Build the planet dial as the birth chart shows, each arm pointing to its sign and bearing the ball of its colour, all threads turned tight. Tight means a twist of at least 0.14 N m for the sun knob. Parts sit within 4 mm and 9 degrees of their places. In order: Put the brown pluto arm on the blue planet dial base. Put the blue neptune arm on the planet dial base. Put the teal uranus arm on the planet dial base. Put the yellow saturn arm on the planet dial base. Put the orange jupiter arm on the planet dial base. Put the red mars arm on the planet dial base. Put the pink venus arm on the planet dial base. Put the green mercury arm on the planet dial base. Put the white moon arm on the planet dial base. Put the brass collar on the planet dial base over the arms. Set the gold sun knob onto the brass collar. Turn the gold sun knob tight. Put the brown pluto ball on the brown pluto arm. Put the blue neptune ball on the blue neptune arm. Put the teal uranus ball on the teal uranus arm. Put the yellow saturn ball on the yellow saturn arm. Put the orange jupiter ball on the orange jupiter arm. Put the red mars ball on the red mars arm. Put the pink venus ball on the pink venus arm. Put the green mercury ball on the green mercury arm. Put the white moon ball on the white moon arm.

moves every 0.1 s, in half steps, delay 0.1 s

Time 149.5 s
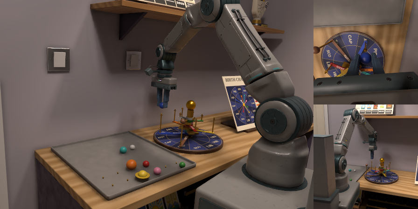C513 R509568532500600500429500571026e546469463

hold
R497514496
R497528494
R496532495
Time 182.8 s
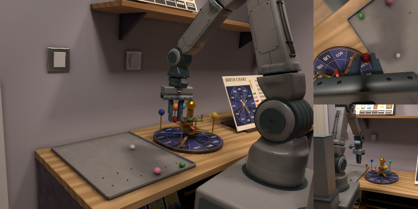C513 R525569494500600500403500474022e567452443

R584492597
R580500595
R566508575
R546514553
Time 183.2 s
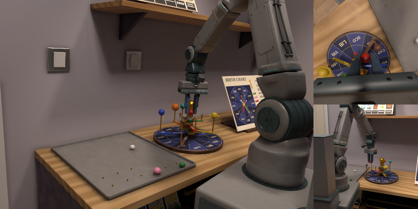C513 R542568514500600499403500474022e570455451

R522512526
R507506508
hold
hold
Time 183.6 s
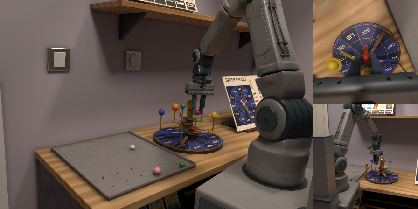C513 R546570519500600500403500474022e570456454

hold
R497514501
R497528501
R497534501
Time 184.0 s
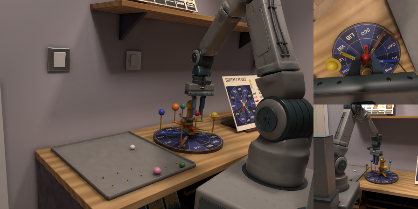C513 R546572519500600500403500474022e569456456

R500528500
hold
hold
R500500500
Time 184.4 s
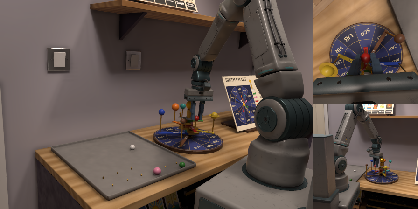C513 R546576519500600500403500474022e569458458

hold
R500500500500500500519
hold
hold
hold
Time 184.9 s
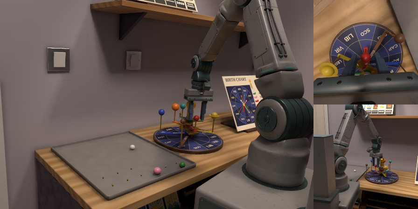C513 R546576519500600500403500474041e569458458

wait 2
R500474500
R497446494
R482426467
R465428435
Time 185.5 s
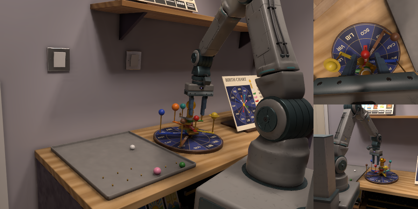C513 R544567517500600500403500474041e571454451

R448448407
R441472392
R438492388
R437502387
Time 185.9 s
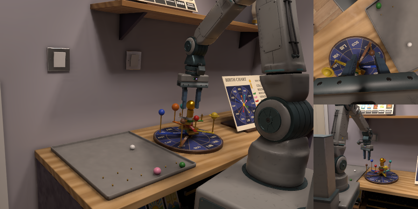C513 R533560496500600500403500474041e573449436

R437514387
R438524388
R441536392
R443546397
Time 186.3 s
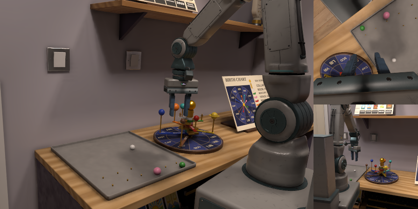C513 R520564473500600500403500474041e573448429

R444560403
R449574410500500500500
R458592427
R469602444
